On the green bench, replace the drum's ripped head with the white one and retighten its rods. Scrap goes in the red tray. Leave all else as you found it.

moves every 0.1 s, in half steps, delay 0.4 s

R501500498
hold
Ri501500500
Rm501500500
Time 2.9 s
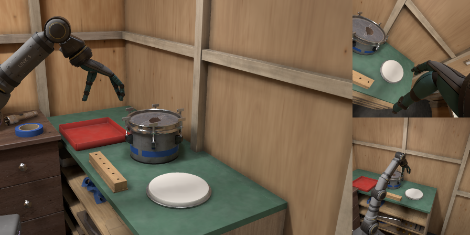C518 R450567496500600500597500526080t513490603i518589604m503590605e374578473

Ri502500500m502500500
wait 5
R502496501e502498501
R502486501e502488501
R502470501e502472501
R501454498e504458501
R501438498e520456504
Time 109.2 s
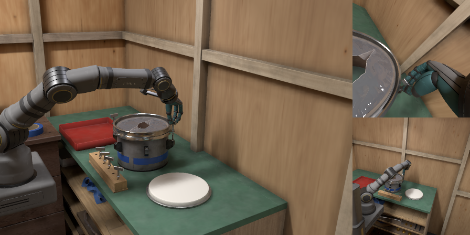C518 R500608564496599510559495580008t513529604i520550605m505549605e417561505

Rt500505498i499499499m500499498
Rt501509496i499497498m500497497
R500500500500494500500t501511496i499496498m499495497
R502498501500470500500i499495498
R501492503500444500500
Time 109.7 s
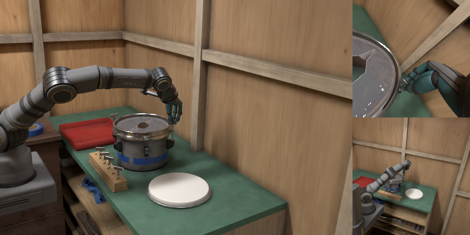C518 R500608564496599510559495580003t513531605i520548605m505546605e417561505

R502476501500446500500m500495498
R501456498500464500500
R499434497
R495420496499498504500
R474418489494516517500
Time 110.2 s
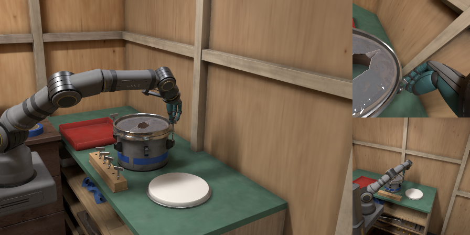C518 R500606565494599508541495591002t513532604i520548605m505546605e422568507

R448422479488534532500
R423424467481552546500
R407426457476564553500e448434485
R400426453473570557500
R396430450470576555500
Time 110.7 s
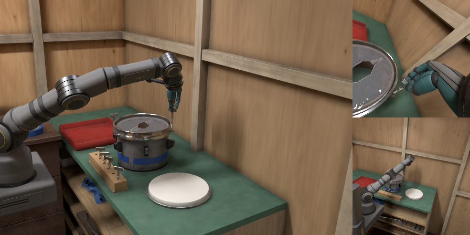C518 R497592563487599506541499591002t513532604i520548605m505546605e423567512

R397436448467578550500
R400444447464582547500
R404454446462584540500
R408462445459586535500
R415472445457586528500
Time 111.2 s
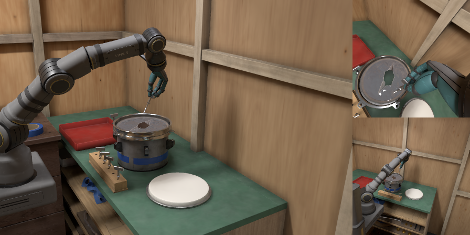C518 R477578554455589503572534560002t513532604i520548605m505546605e411554510

R419482446457586522500
R424494448455586515500
R431506448453588508500
R438520451451588501500
R446536453451586495500
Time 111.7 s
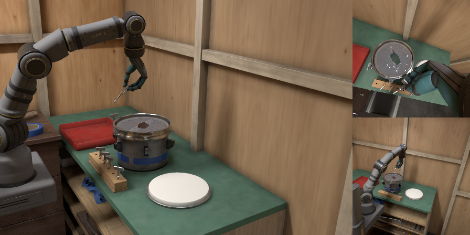C518 R458570544440579513579561500002t513532604i520548605m505546605e395544512

R455552458450584486500
R464570461450582478500
R477590467451580469500
R488608473452578461500
R502632480454574454500
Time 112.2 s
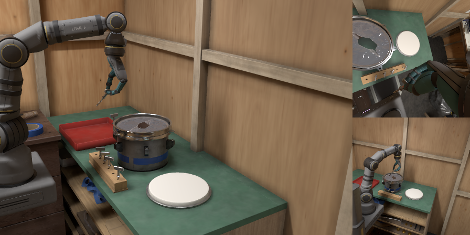C518 R446575534450584521560551438002t513532604i520548605m505546605e378539518

R513648485456568448500
R523654493462560448500
R528648498468548450500
R525624502479534462500e586510473
R518594504487520475500
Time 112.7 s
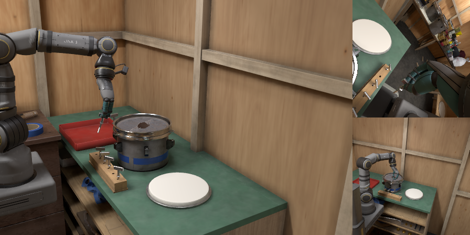C518 R444597529483598510524514404002t513532604i520548605m505546605e371538521

R510556501
R504528501
hold
hold
hold
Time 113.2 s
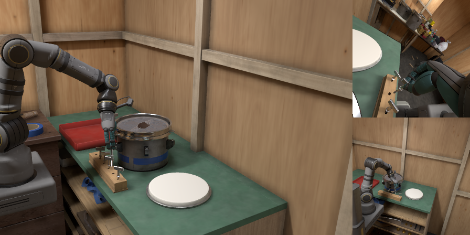C518 R449621528508600495501495400002t513532604i520548605m505546605e385540517

R501514496
R501528496502500501500
R504542493506500502500
R507544492511500506500
R507542490515500507500
R506536489514500509500t500507497i500497499m500496498
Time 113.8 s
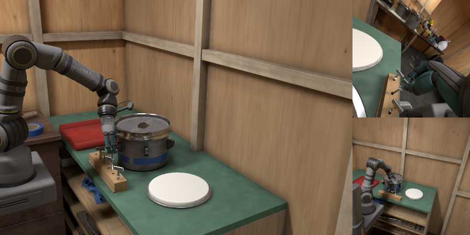C518 R449623528508600495501495400002t513532604i520548605m505546605e387540517

R504526493511500506500t500502500i500499500m500499500
Rt500499500i500501500m500501500
R503504499t500499500i500501500
Rt500499500i500502500m500502500
Rt500498500i500503500m500503500
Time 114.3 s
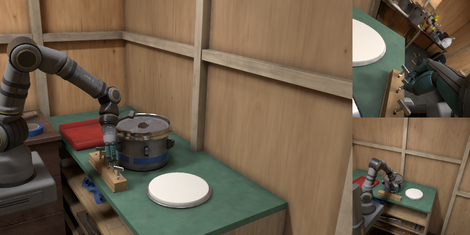C518 R450631526505600502501502400002t513532604i520548605m505546605e391542514

Rt500498500
Rt500497500i500501500m500503500
Ri500501500
Rm500502500
Rt500499500
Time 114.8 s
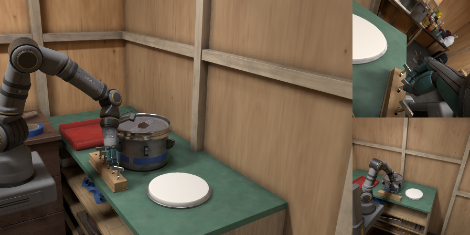C518 R450632526504600504501504400008t513529604i520551605m505549605e391542514

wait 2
R500478500
R501454503500498500500t500499500i500501500m500501500
R510422516500492500500
R518400535499482497500
R527376559499472497500
R529360579497464497500
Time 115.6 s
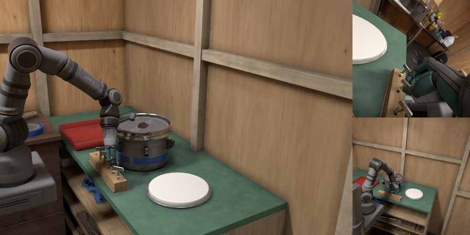C518 R450630526504600504501504400013t513527604i520552605m505552605e389541515

R527358599497456497500
R521364618497448497500
R510386638497440495500e518506508
R496410654497434495500e530508510
R475452662496426492500e527508513
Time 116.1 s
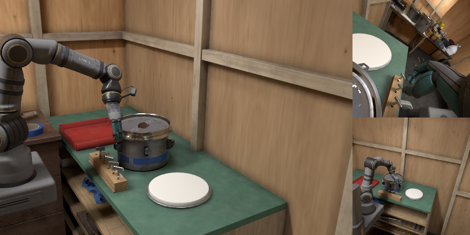C518 R455606538505600504520503402014t513526604i520553605m505553605e382539519

R454492664496422492500
R433534642496420492500
R423560614498426493500
R434570573499444496500
R454566540499464497500
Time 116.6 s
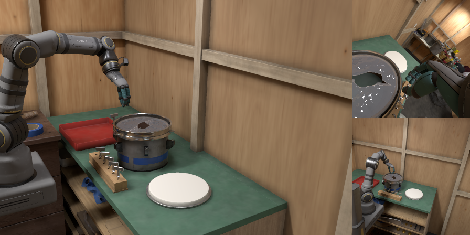C518 R453590567507600503561498421014t513526604i520553605m505553605e386540521

R477546518500482500500
hold
R497508501
hold
hold
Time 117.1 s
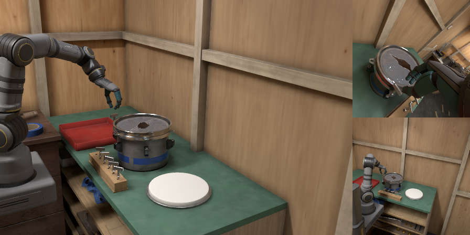C518 R441602583509599504585495448014t513526604i520553605m505553605e380539523

hold
R503512499
R504524499
R505534497500498500500
R505534497500494500500
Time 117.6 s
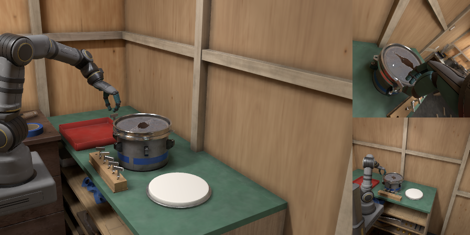C518 R441603583509599505586495449014t513526604i520553605m505553605e380539523

R503526497500476500500
R503514497500454500500
R504506495500436500500
R506502496500428500500
R508498496501424498500
